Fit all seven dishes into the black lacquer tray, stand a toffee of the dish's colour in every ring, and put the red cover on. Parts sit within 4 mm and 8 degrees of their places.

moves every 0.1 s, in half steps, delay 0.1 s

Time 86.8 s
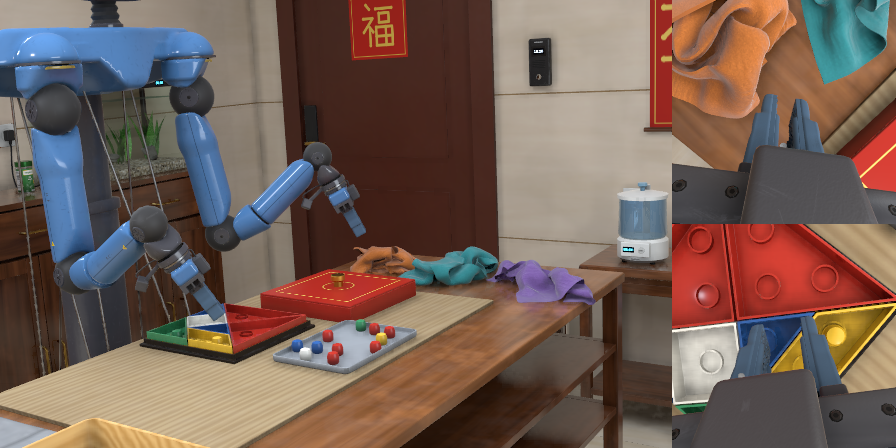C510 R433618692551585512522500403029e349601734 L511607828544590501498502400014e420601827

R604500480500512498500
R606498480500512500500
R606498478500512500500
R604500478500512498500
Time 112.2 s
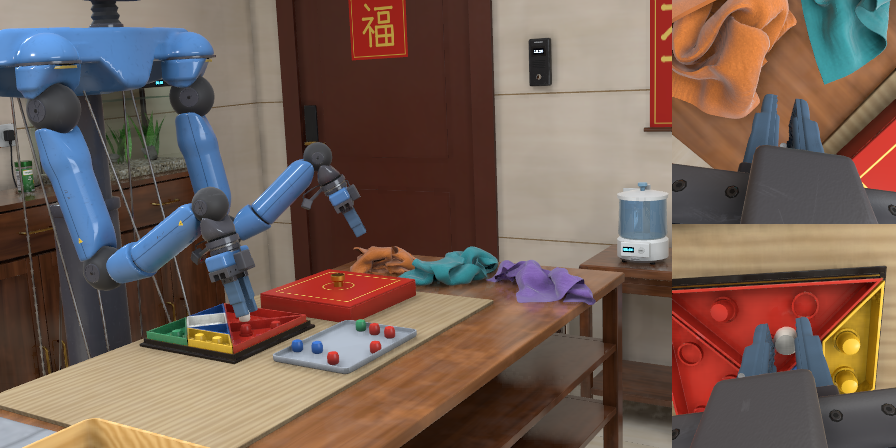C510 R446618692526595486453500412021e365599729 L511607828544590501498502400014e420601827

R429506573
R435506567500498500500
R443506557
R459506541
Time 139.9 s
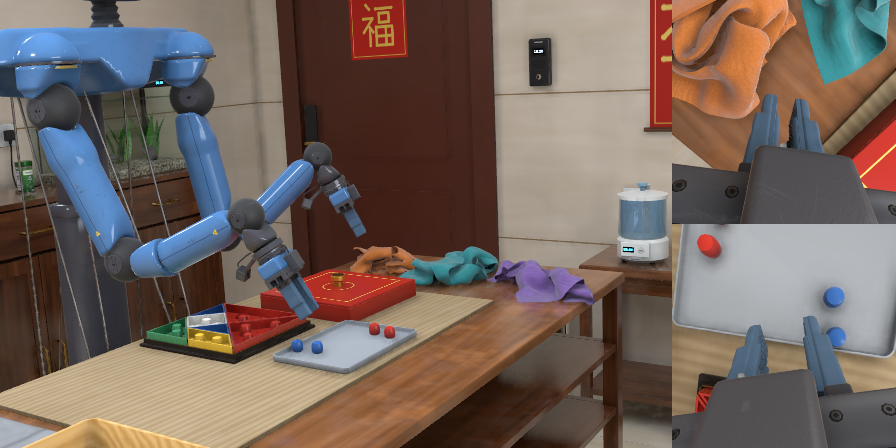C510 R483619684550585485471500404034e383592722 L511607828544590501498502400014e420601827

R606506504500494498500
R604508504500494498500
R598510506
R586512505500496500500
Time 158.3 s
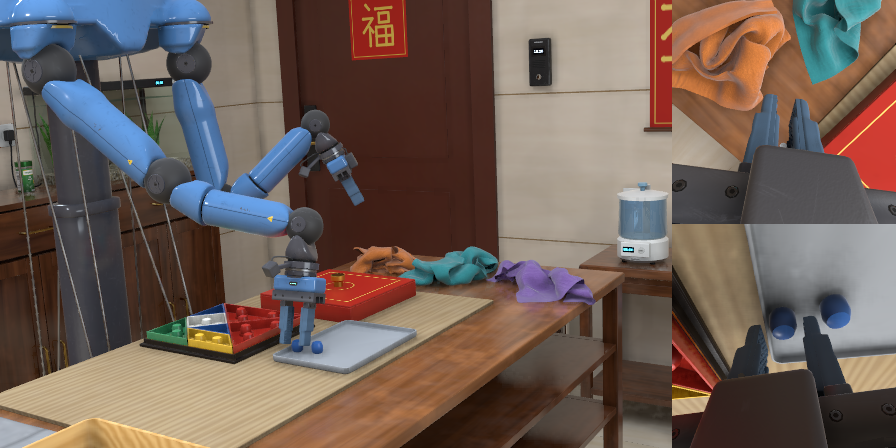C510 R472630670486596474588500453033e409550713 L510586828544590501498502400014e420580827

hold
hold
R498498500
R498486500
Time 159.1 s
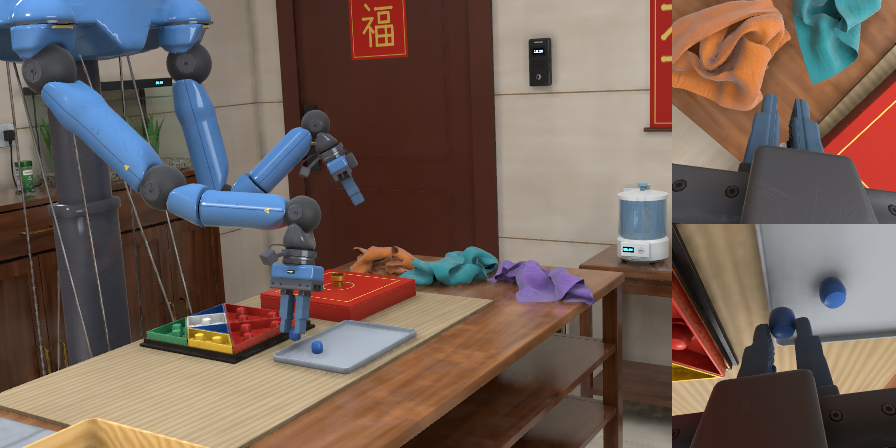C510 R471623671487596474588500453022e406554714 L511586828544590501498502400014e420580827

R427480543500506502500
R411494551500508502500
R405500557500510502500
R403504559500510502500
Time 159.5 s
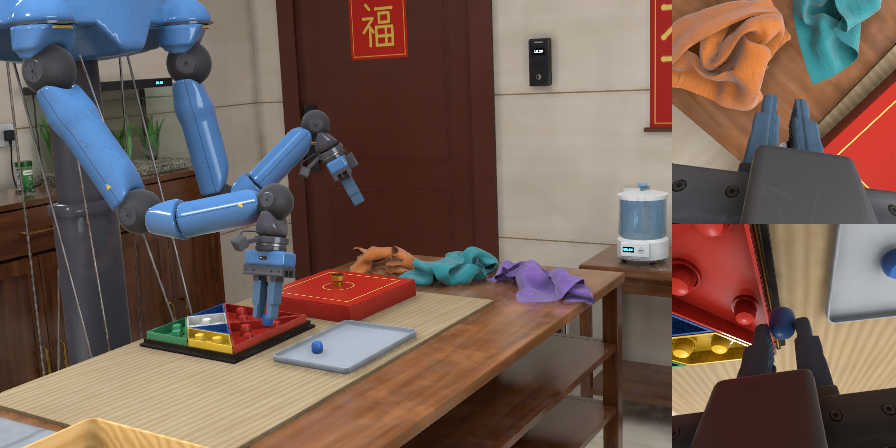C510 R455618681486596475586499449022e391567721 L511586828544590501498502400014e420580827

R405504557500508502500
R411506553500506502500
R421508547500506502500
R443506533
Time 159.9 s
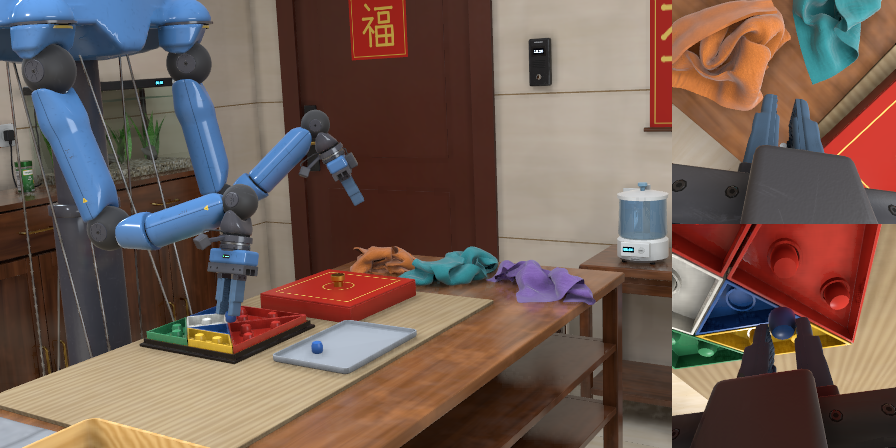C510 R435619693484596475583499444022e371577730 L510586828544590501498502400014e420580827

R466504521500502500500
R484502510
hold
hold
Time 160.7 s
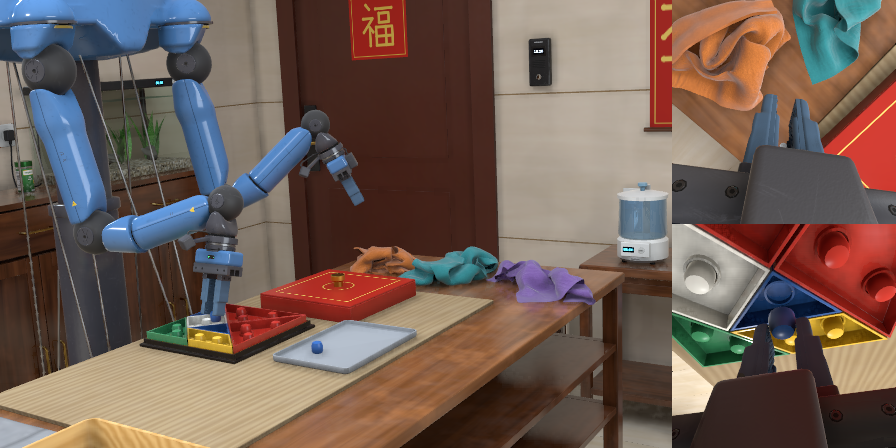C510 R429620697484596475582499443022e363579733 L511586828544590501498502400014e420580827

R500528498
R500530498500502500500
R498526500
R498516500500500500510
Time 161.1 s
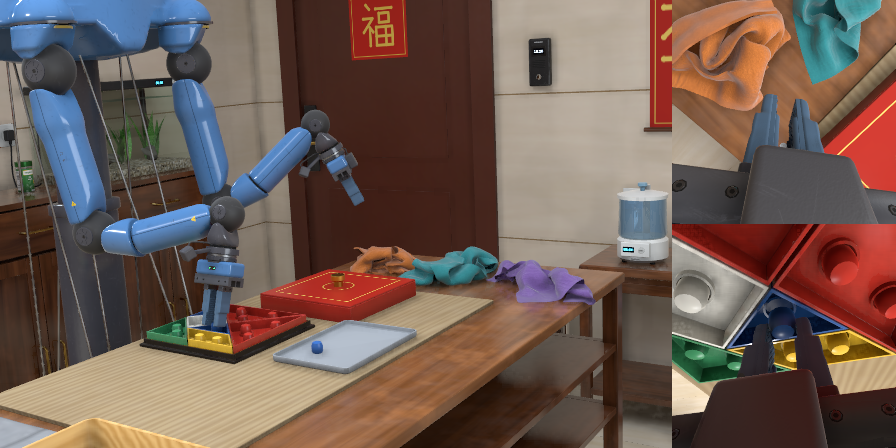C510 R429626696483595476582500442022e362579733 L511586828544590501498502400014e420580827

R500506500500500500503
hold
R500500500
hold
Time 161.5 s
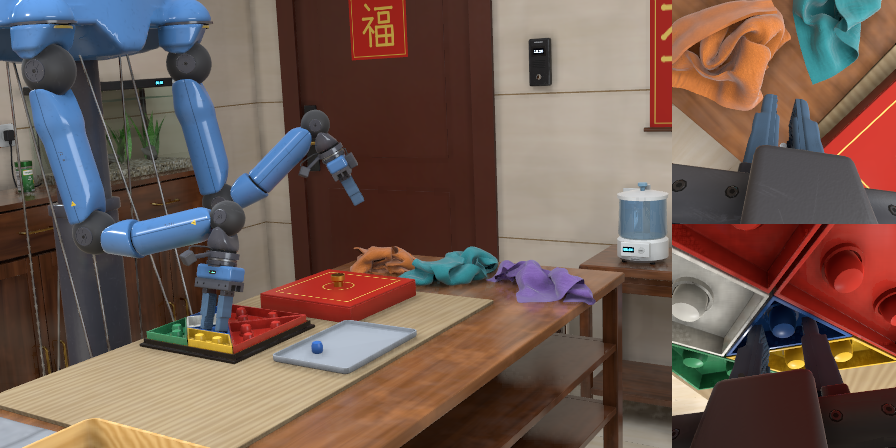C510 R429628696483595476582500442031e362579733 L510586828544590501498502400014e420580827

hold
hold
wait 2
R500488500
R502476500
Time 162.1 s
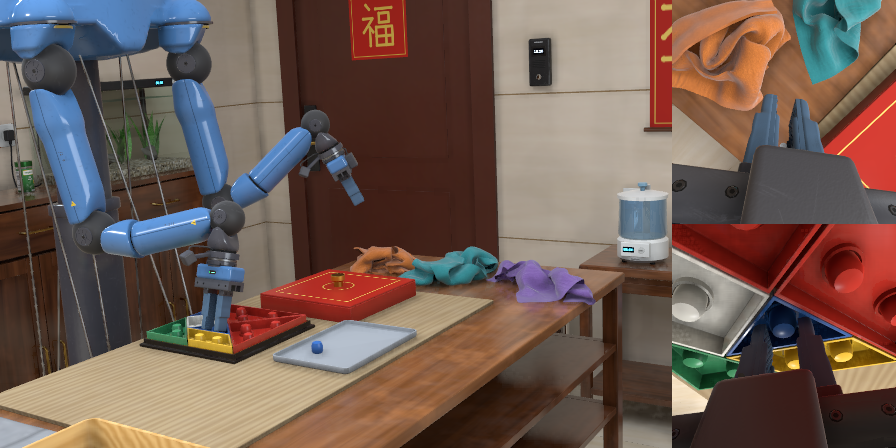C510 R429628697483595476582500442025e362579733 L510586828544590501498502400014e420580827

R508462496
R518458490502502498509
R532472484512514492500
R550490479522528484500
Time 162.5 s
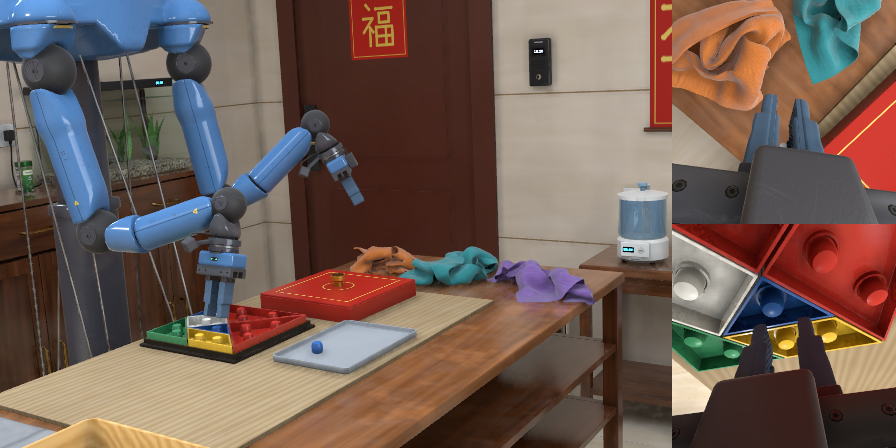C510 R432620695484596478581499441025e365578732 L510586828544590501498502400014e420580827

R570498469526538476500
R585500461526544470500
R593500457525546466500
R593500457525546464500
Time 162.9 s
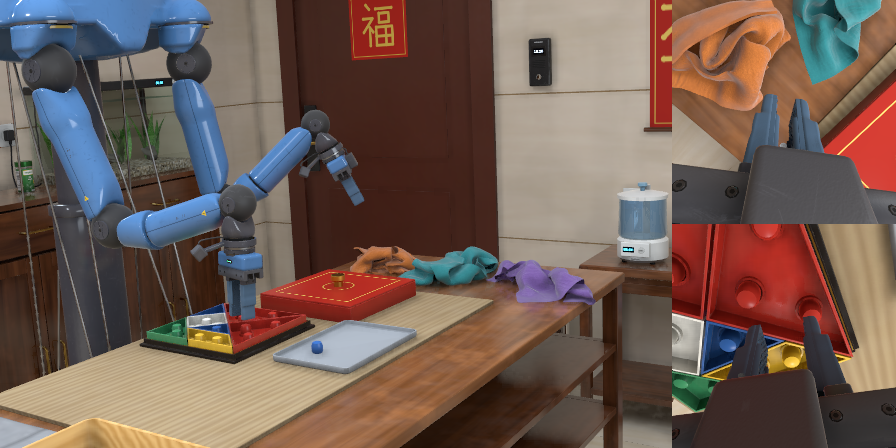C510 R448620688499600499560500420034e376574724 L511586828544590501498502400014e420580827

R587498459521546460500
R583500461517546460500
R585504457513540462500
R589506453507536466500
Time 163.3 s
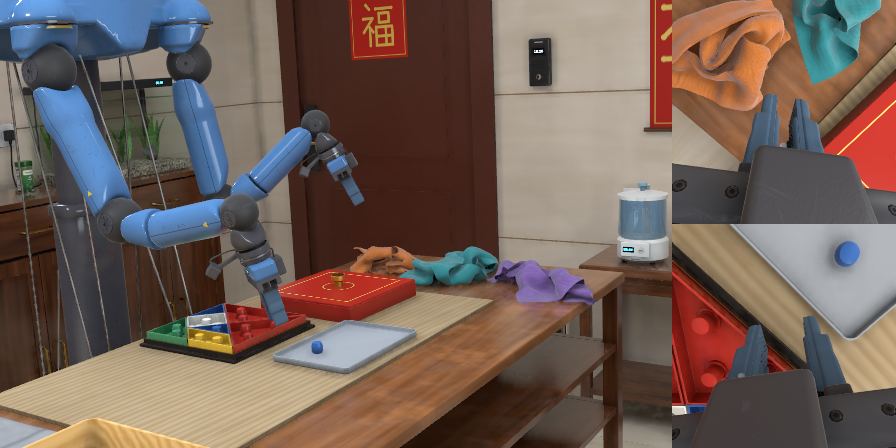C510 R467620679529595509529501404034e382570716 L510586828544590501498502400014e420580827

R581508455504532470500
R567508463502526474500
R544506475500520482500
R526502486500512488500
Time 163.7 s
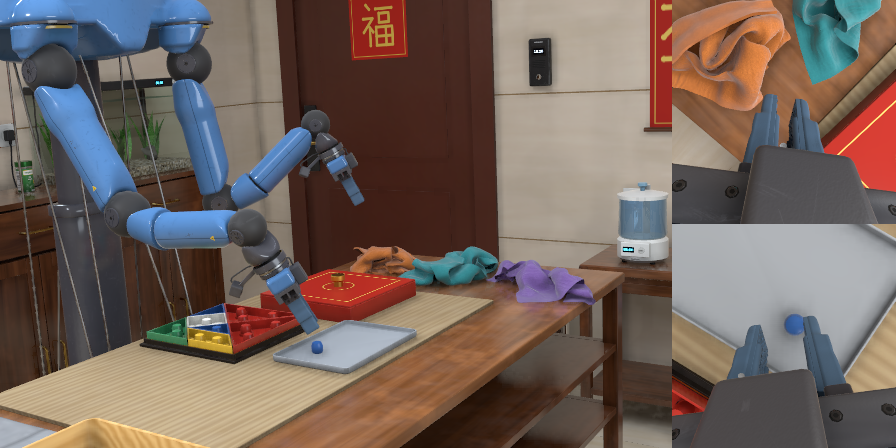C510 R483622669549587504507500400034e387566711 L511586828544590501498502400014e420580827

R510500496
R502500500498502498500
hold
R500500500
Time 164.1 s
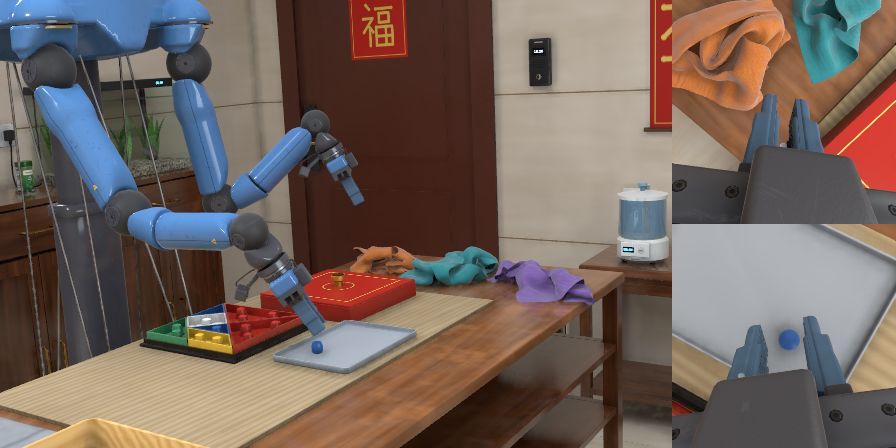C510 R485622668552585502503500400034e388566710 L510586828544590501498502400014e420580827

hold
hold
R500506500
R500516500
R500524500
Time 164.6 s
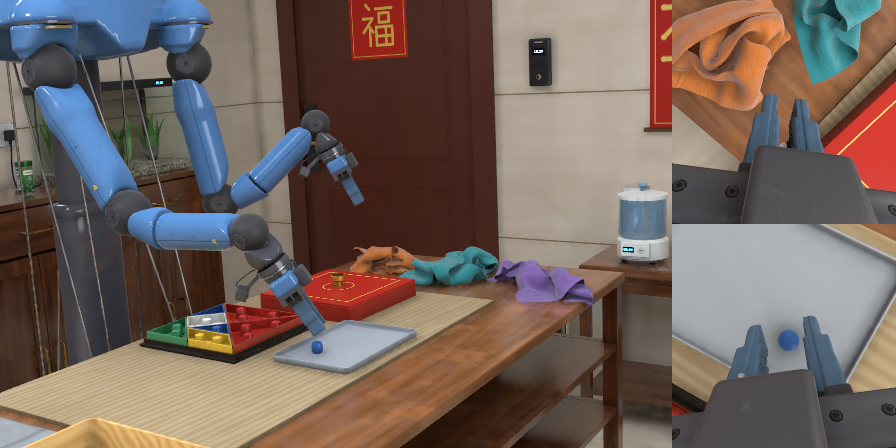C510 R485622668552585502503500400034e388566711 L511586828544590501498502400014e420580827

R500528500
R500526500
R500518500500500498500
R498508500
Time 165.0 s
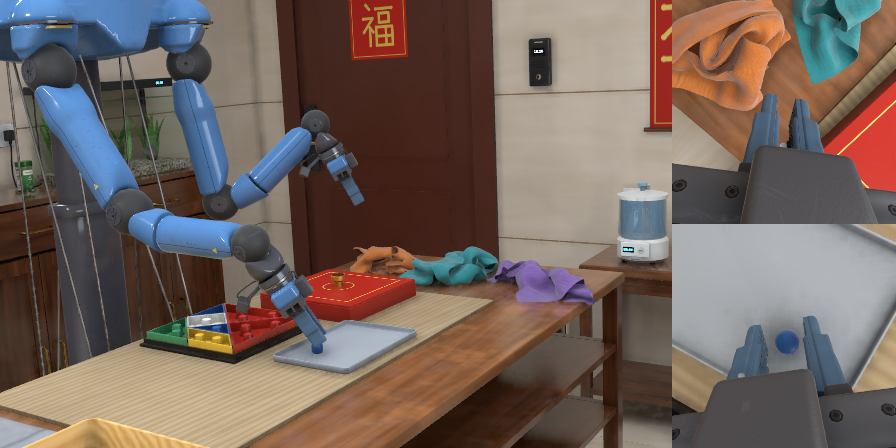C510 R485628668552585502503500400034e388565710 L511586828544590501498502400014e420580827

hold
hold
R500500502500500500466
hold
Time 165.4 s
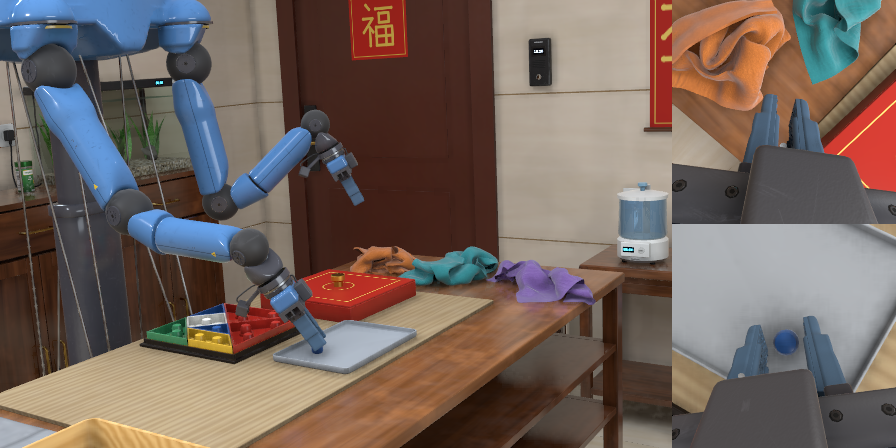C510 R485629668553585502503500400034e388565710 L510586828544590501498502400014e420580827

hold
hold
hold
hold
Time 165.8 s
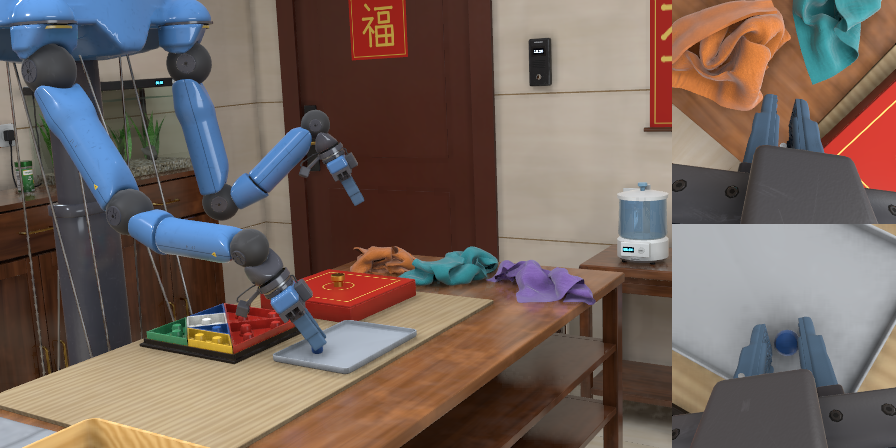C510 R485630668553585502503500400022e388565710 L511586828544590501498502400014e420580827

hold
hold
R500496500
R500486500
R498472502
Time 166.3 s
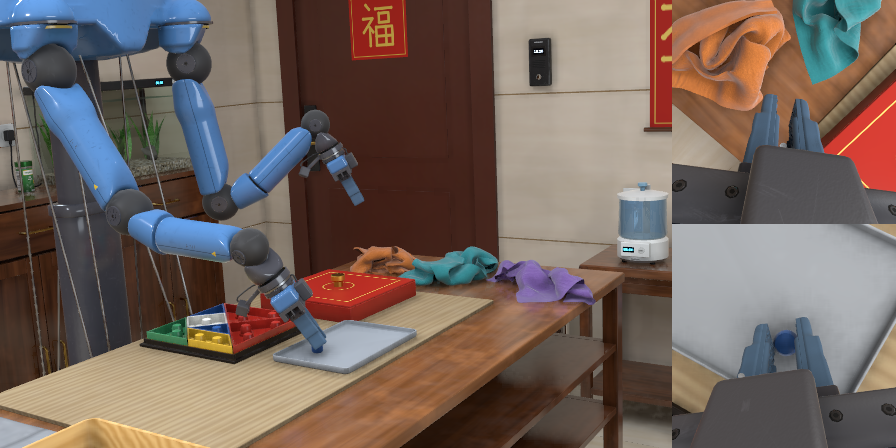C510 R485629668553585502503500400022e388565710 L511586828544590501498502400014e420580827

R488456512
R474448528500502500500
R457462545500512500500
R443480561500522500500
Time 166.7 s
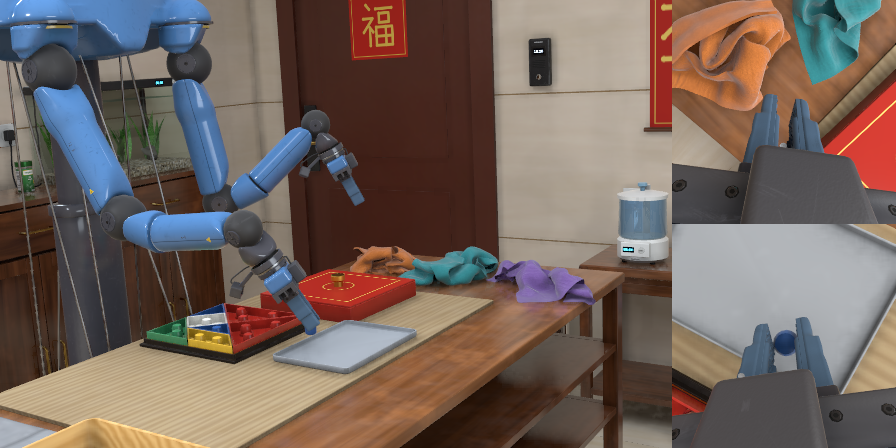C510 R481619672553585500501499400022e384569713 L511586828544590501498502400014e420580827

R431494571500526500500
R427498577502524500500
R427500579502522500500
R425502579500524502500
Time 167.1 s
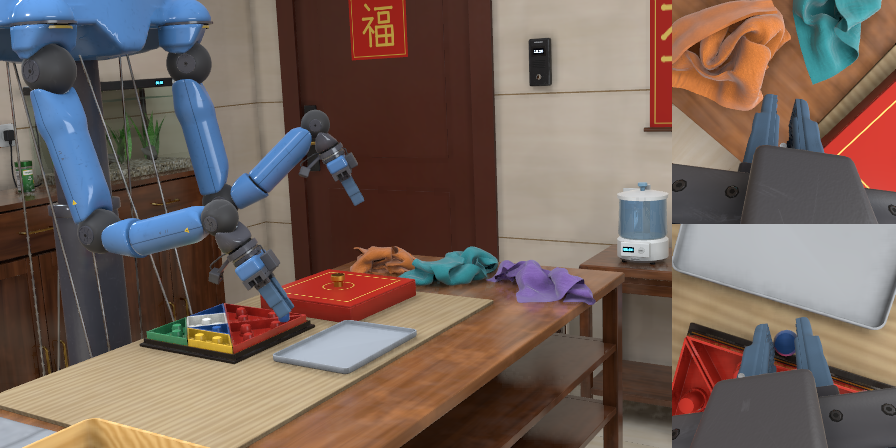C510 R467618688552585491483500401022e367577727 L510586828544590501498502400014e420580827

R425502579500524500500
R425502579500524500500
R425502577500526500500
R425502575500528500500
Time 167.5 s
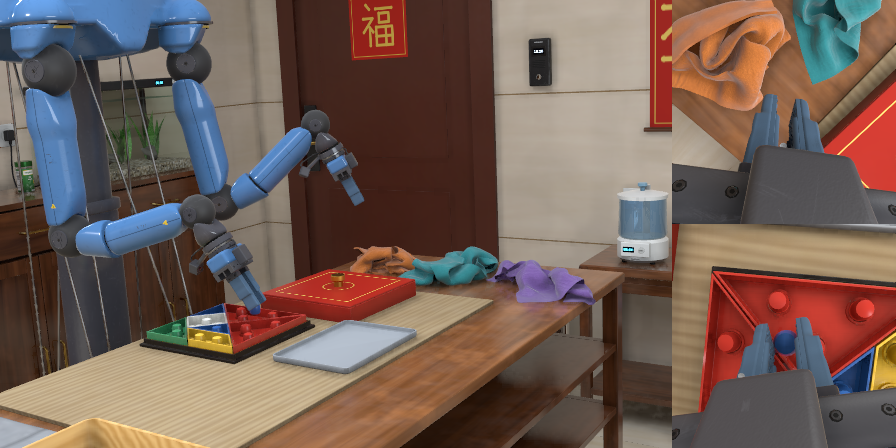C510 R450618705549585481465499406022e347581737 L511586828544590501498502400014e420580827

R427502575502524500500
R429504575502520500500
R433506571500516500500
R441508563500514500500
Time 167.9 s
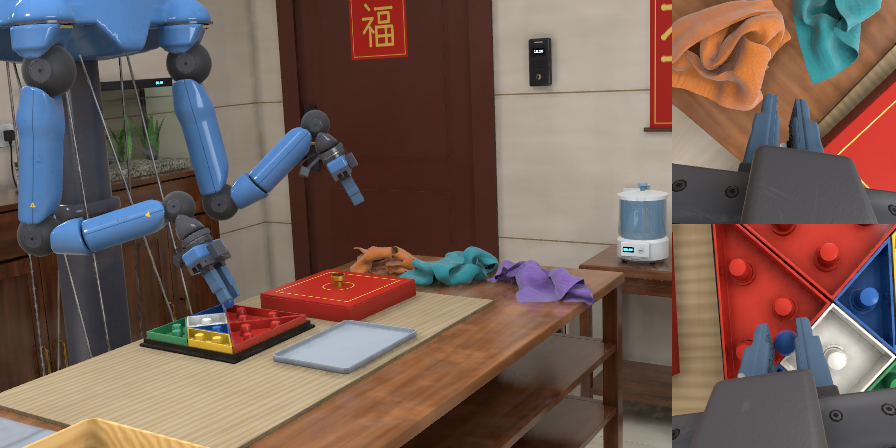C510 R434618722546585473449500414022e330579738 L510586828544590501498502400014e420580827

R455506545502512502500
R474504528502508502500
R490504514
R498502504500500500500
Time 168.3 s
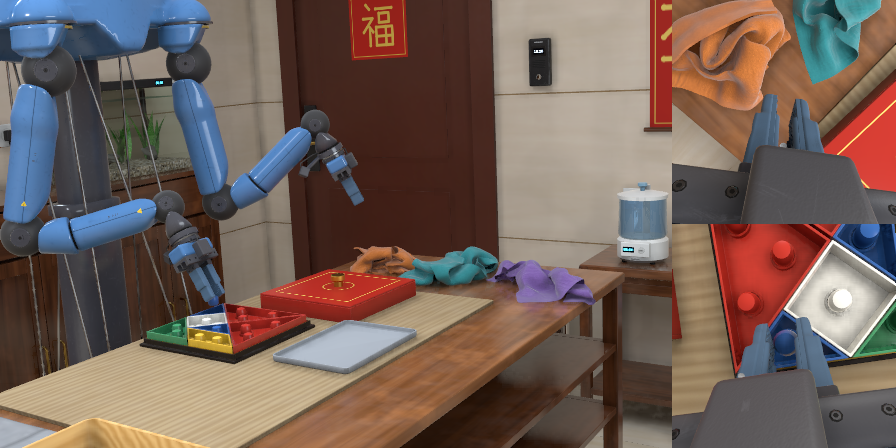C510 R426619731543585470443500418022e322578733 L510586828544590501498502400014e420580827

hold
hold
R498508500
R498518502
R500526502
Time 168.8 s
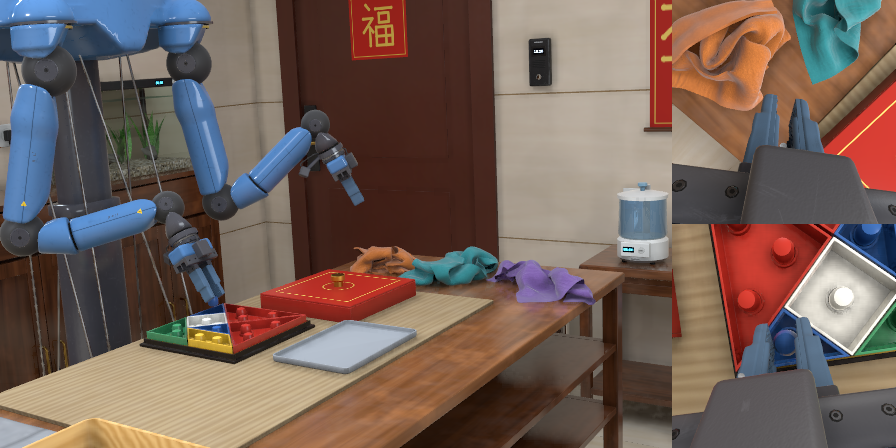C510 R426620731543585470443500418022e322577733 L510586828544590501498502400014e420580827

R500530500
R500524500
R498516500500500500510
R500506500500500500503
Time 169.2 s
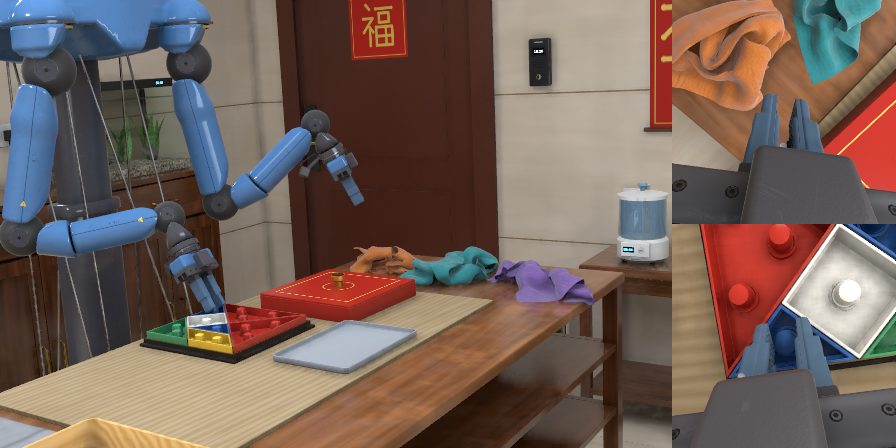C510 R426626731543585470443500418022e322577733 L511586828544590501498502400014e420580827

R500502500
hold
hold
hold
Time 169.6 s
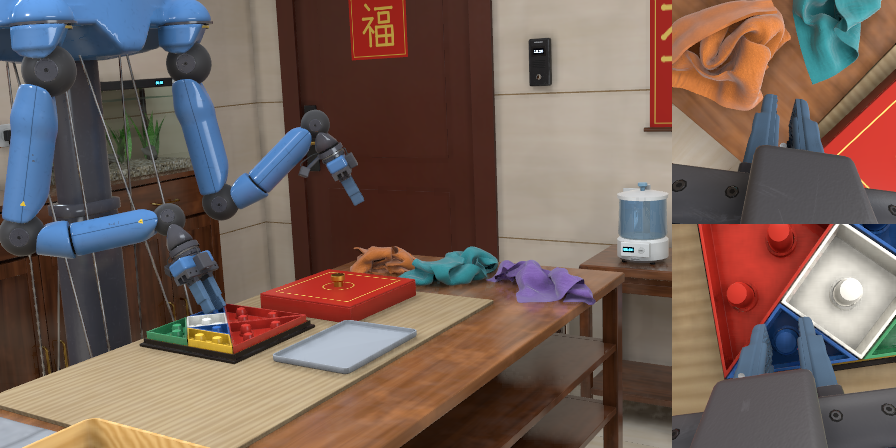C510 R425627731543585470443500418025e322577733 L510586828544590501498502400014e420580827

hold
hold
hold
R498486500
R500468502
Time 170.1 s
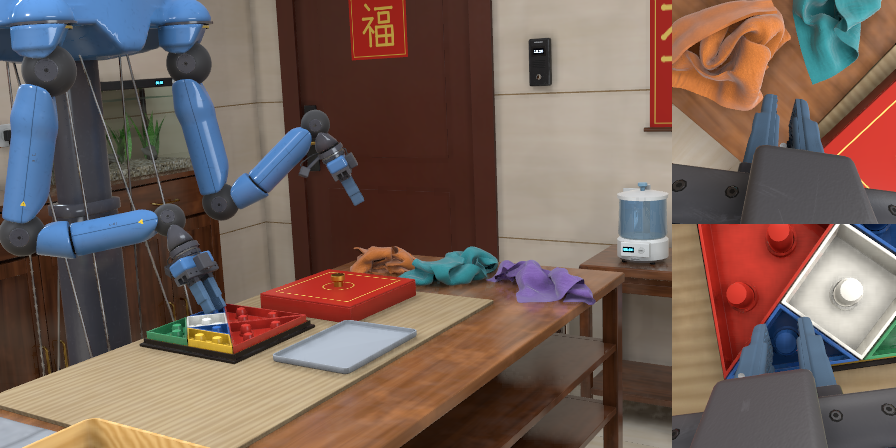C510 R426627731543585470443500418025e322577733 L510586828544590501498502400014e420580827

R510446504
R522434508
R548444521504500504500
R573466533506502510531
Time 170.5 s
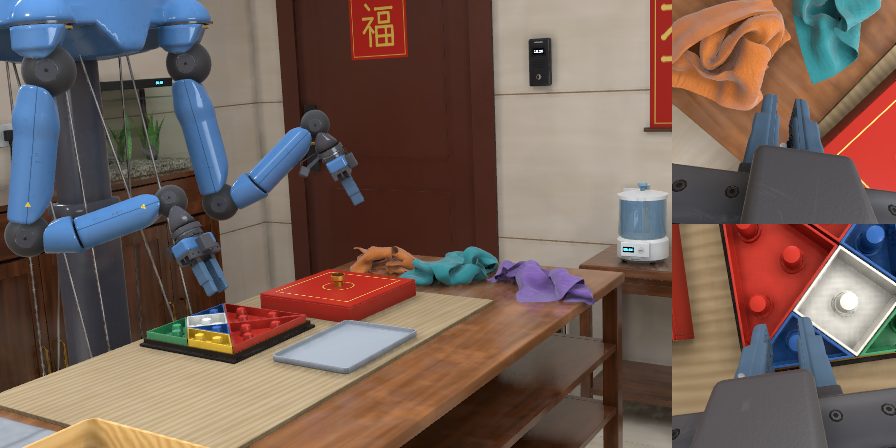C510 R429615732543585470443500418025e325578733 L510586828544590501498502400014e420580827

R591484541508502512500
R599494548508502510500
R601496548508502510500
R599496546508502510500
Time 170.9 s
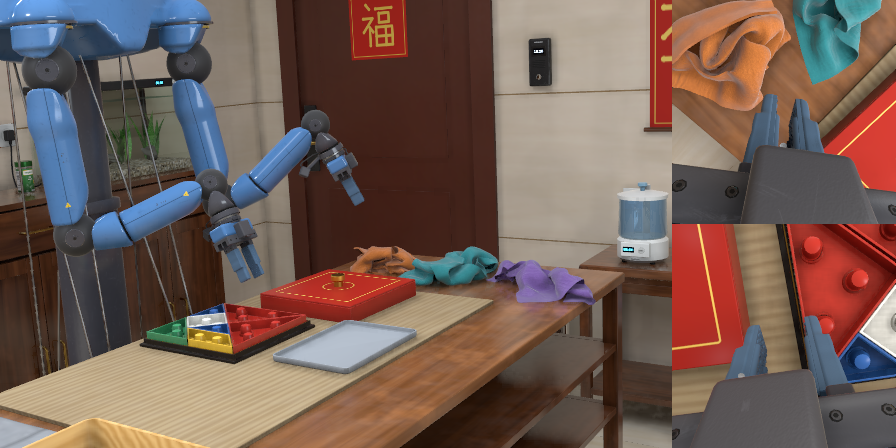C510 R446612740536589474442500419035e350581739 L511586828544590501498502400014e420580827

R597496546508502510500
R597498548510500512500
R599498548510500510500
R599500546508502510500
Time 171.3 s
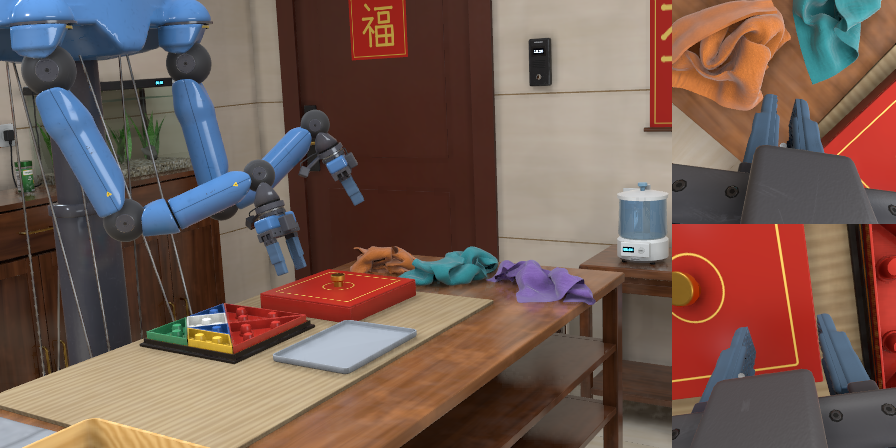C510 R471611752527594480441500420056e376575745 L510586828544590501498502400014e420580827

R593504543506502508500
R583504539506500506500
R560504529506500504500
R536502517
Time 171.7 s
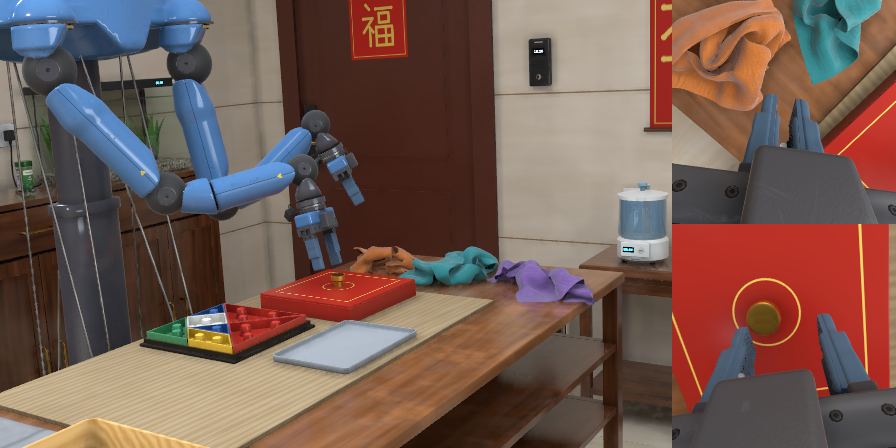C510 R491612761520597484440499420056e399562751 L511586828544590501498502400014e420580827

R516502506
R504500502
hold
hold
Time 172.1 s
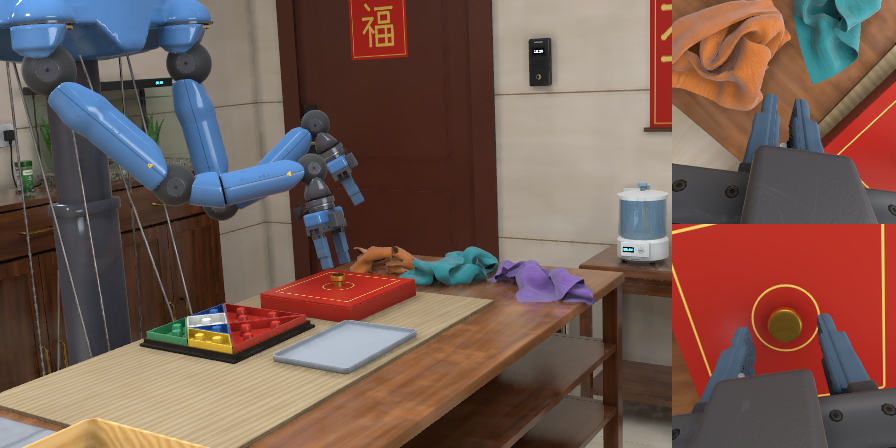C510 R494612762520597485439500420056e405557752 L510586828544590501498502400014e420580827

R500510500
R500522500
R500530500
R500534500
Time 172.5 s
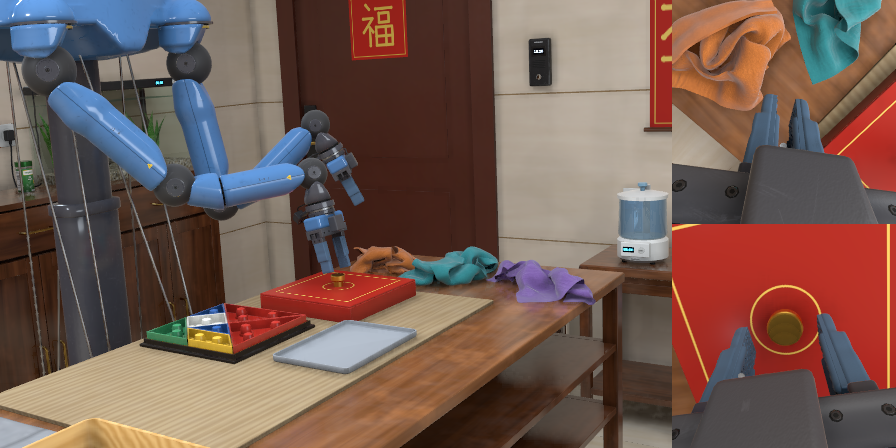C510 R494616762520597485440500420056e404558752 L511586828544590501498502400014e420580827

R500530500
R500524500
R500512500
hold
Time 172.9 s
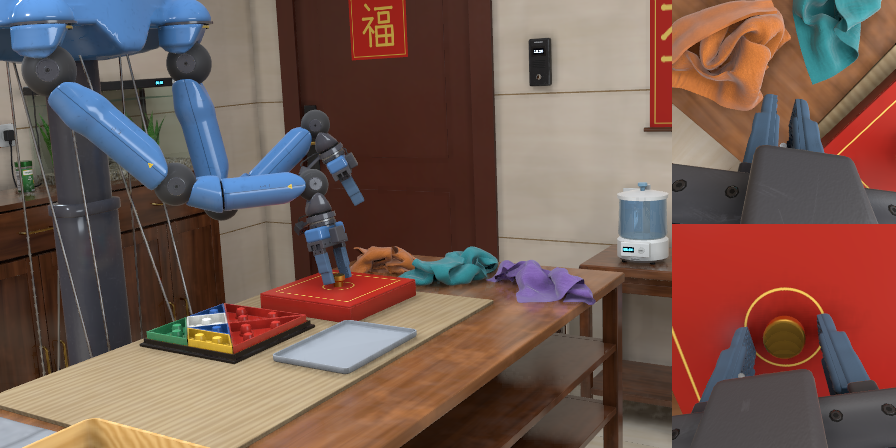C510 R494622762520597485440500420056e405557752 L511586828544590501498502400014e420580827

hold
R498500500500500500460
R500500500500500500460
R500500500500500500460
R500500500500500500460
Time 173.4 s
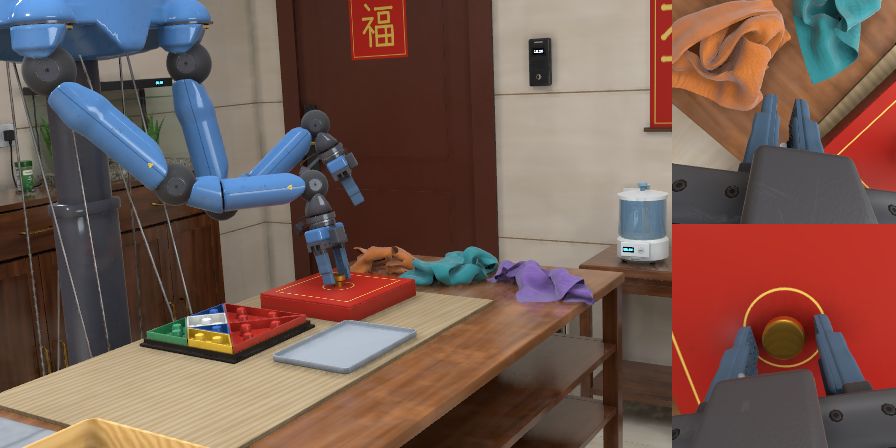C510 R494622762520597485440500420044e405557752 L510586828544590501498502400014e420580827

R500500500500500500464
hold
R500498500
R500488500
R498472500
R492452494
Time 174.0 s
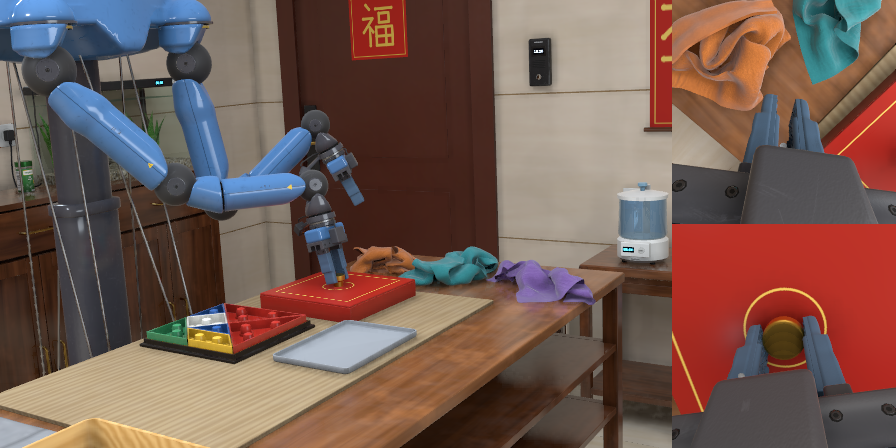C510 R494622762520597485440500420033e405557752 L511586828544590501498502400014e420580827

R480440484
R461448463
R445468445500498500500
R433486433
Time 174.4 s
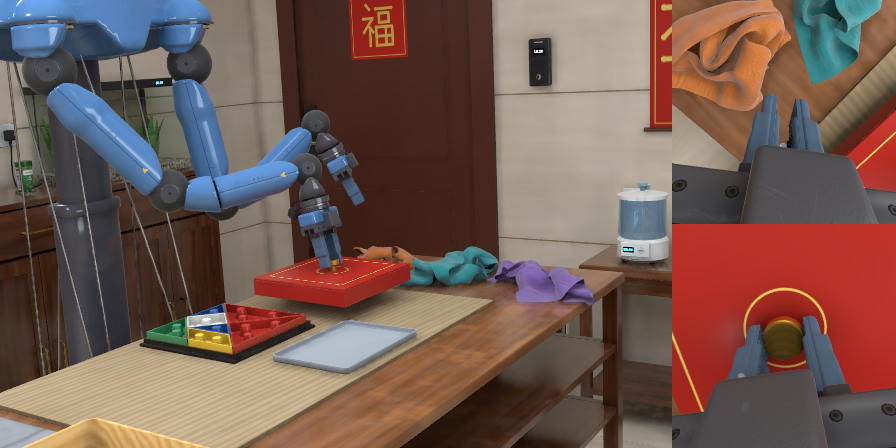C510 R490611758520597485440500420033e400562750 L511586828544590501498502400014e420580827

R427494429
R423496427
R423496427
R425496429500498500500
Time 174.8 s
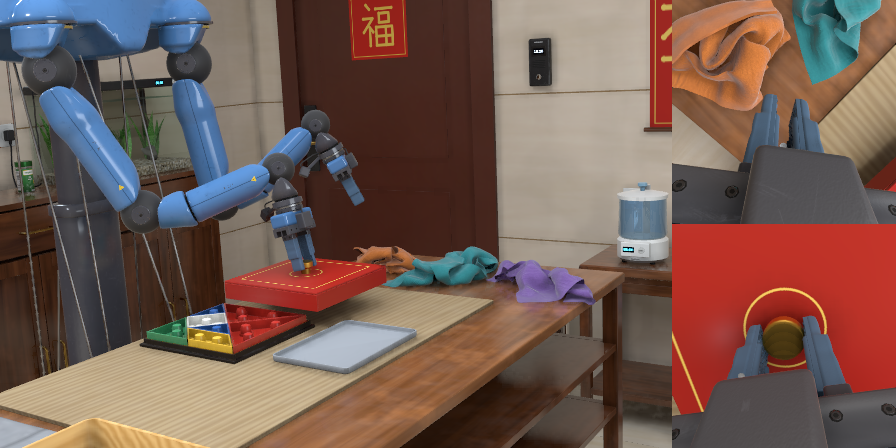C510 R474609743521597486441501419033e385572742 L511586828544590501498502400014e420580827

R425498429
R423498427
R423498427498498502500
R425500427
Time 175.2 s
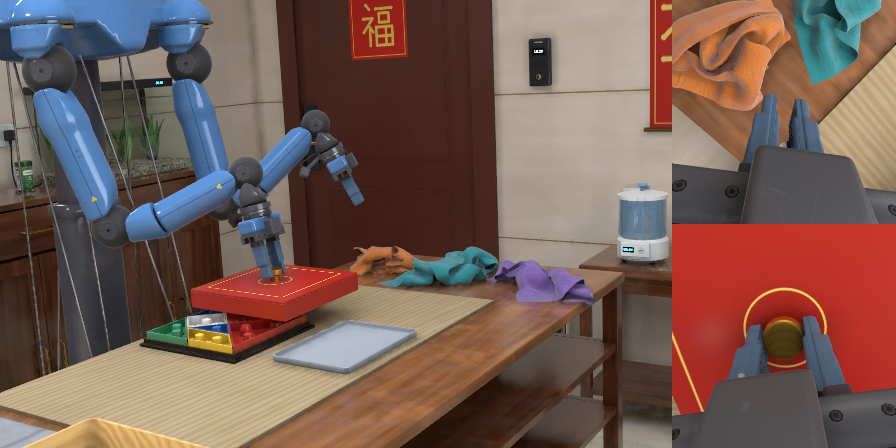C510 R458609728521597486442501419033e369577737 L511586828544590501498502400014e420580827

R425502429
R431502435
R439502443
R457502459
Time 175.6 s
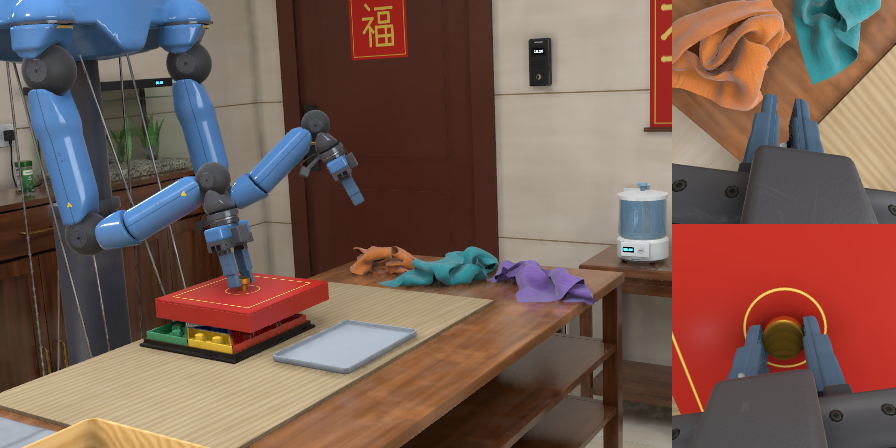C510 R442609712521597486443500418033e356580736 L511586828544590501498502400014e420580827

R474502476
R488500488
hold
hold
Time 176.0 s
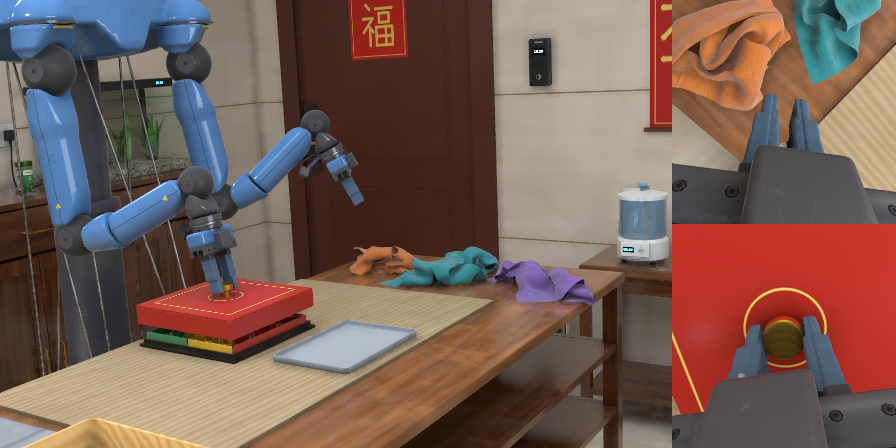C510 R435610706520597486443500418033e351580736 L510586828544590501498502400014e420580827

hold
R496508500500498496500
R494518498500498494500
R492520498500500494500
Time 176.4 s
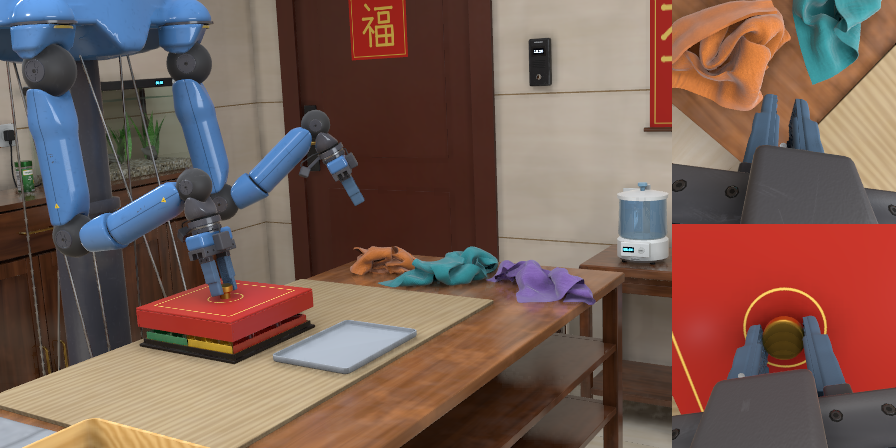C510 R435612706522597486443501418033e350581736 L511586828544590501498502400014e420580827

R494518500
R498516500500500498500
R500514500500500498500
R502508502
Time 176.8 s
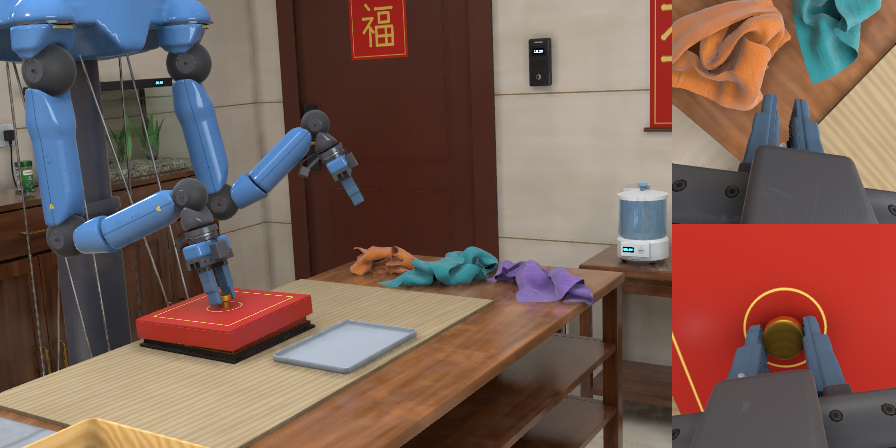C510 R434616706524596486443502418033e346581737 L510586828544590501498502400014e420580827

R506502502
R506504502500500502500
R502510502500500504500
R500512500498500504500
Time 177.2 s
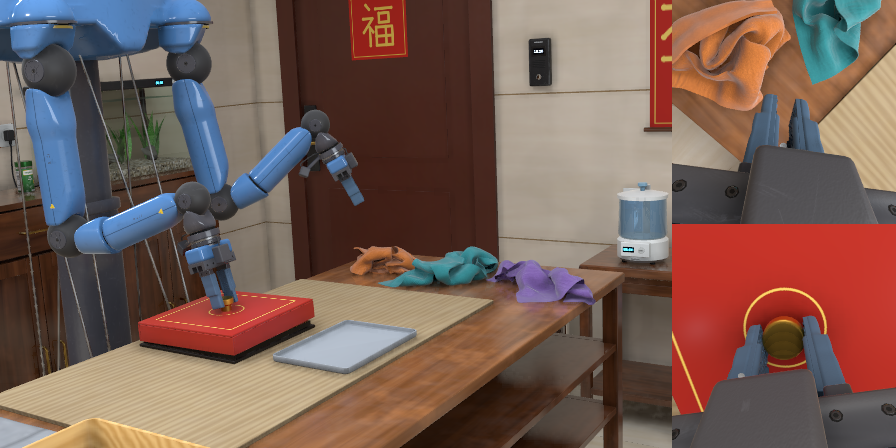C510 R435618706523596486443502418033e347581737 L510586828544590501498502400014e420580827

R500510500498500504500
R498506500
R498504500500500502523
hold
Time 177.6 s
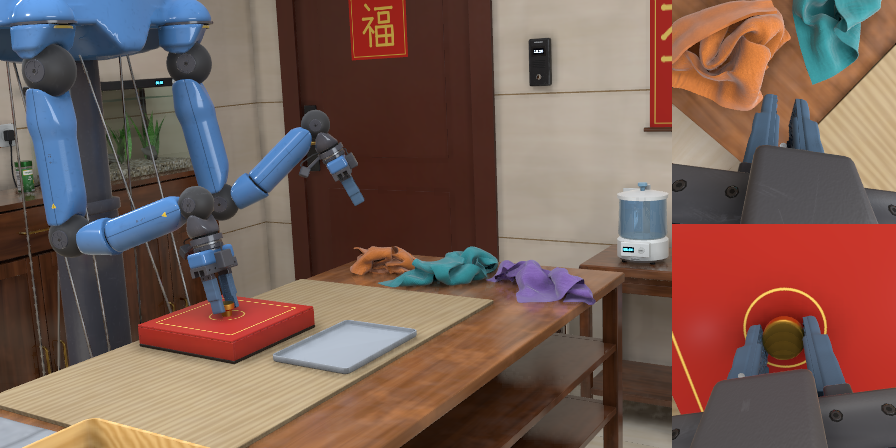C510 R435620706521597485443500418033e348581737 L511586828544590501498502400014e420580827

hold
hold
hold
hold
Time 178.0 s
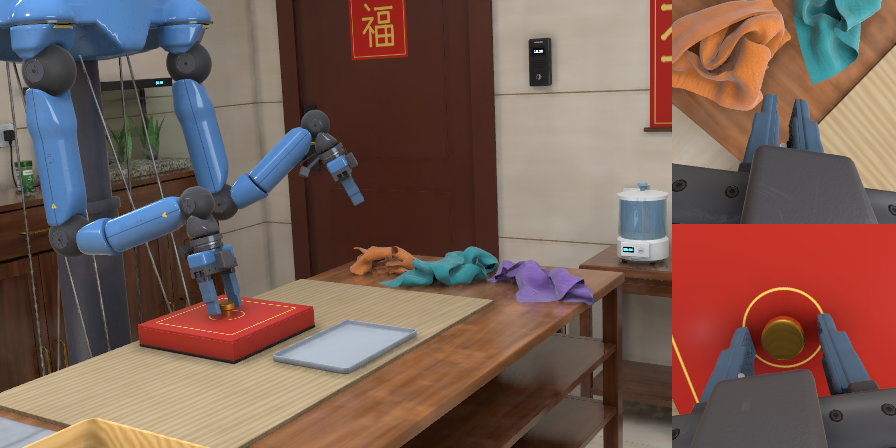C510 R435621706521597485443500418056e348581737 L511586828544590501498502400014e420580827

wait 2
R500488500
R500472500
R498450498
R492436492500502500500
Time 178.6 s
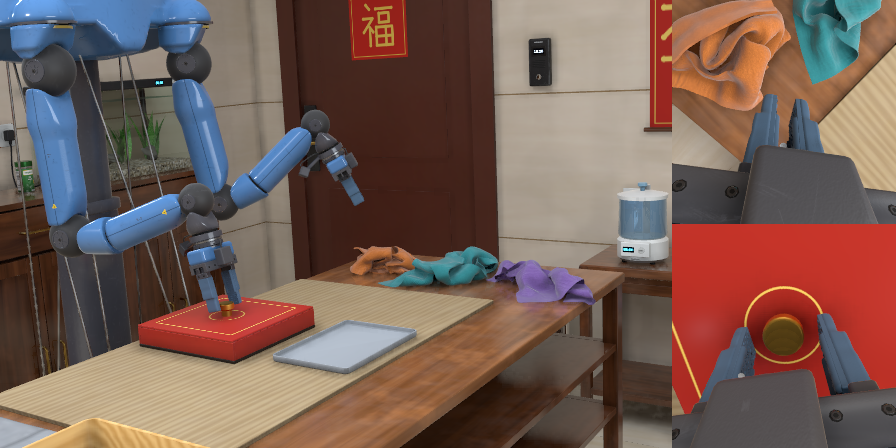C510 R435618706521597485443500418056e348581737 L510586828544590501498502400014e420580827

R476446478502510500500
R459468461502520502538
R441486445504528502500
R427496433504534502500
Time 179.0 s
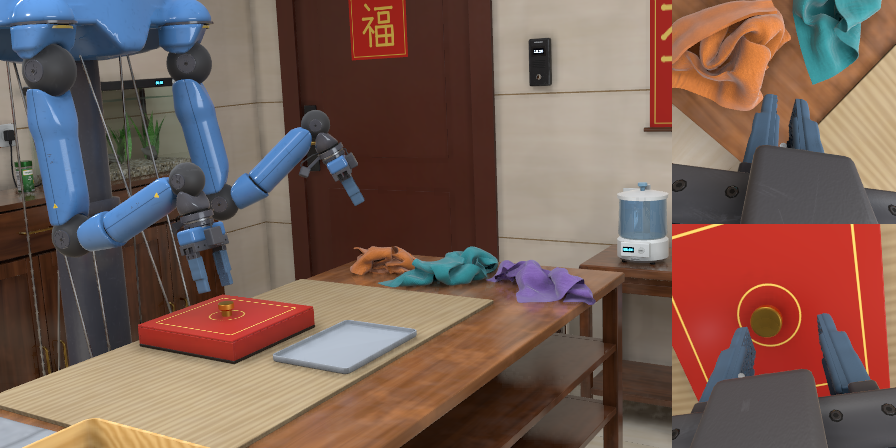C510 R430607701519597485437500423056e349581736 L511586828544590501498502400014e420580827

R421500427504536502500
R419500425504536502500
R419502427504536502500
R421500427504538502500
